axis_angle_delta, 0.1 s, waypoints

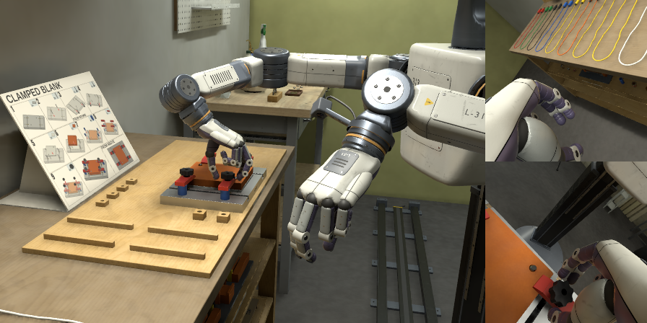R 528 -163 85, -4 3 -100, -98 19 4, 39, tips 15 19 124, 24 74 125, 6 74 125, -10 40 66, -21 39 59. L 505 413 166, 4 0 -100, -85 -53 -4, 32, tips 15 -23 124, 23 -70 126, 6 -70 125, -10 -40 66, -22 -39 59. Base. Camera 752 1081 494, -20 -94 -29, -98 20 3

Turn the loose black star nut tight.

right position: 0.1 0.0 0.1; rotation: -0.02 -0.01 1.00 46.4; gripper: 3.9; thumb: 0.0 0.0 0.0; index: 0.0 0.0 0.0; middle: 0.0 0.1 0.0; ring: 0.0 0.0 0.0; little: 0.1 0.0 0.0
left position: 0.0 0.0 0.0; rotation: 0.52 0.66 -0.54 0.3; gripper: 3.1; thumb: 0.0 0.0 0.0; index: 0.0 0.0 -0.1; middle: 0.0 0.0 0.0; ring: 0.0 0.0 0.0; little: 0.0 0.0 -0.1
base: 0.0 0.0 0.0
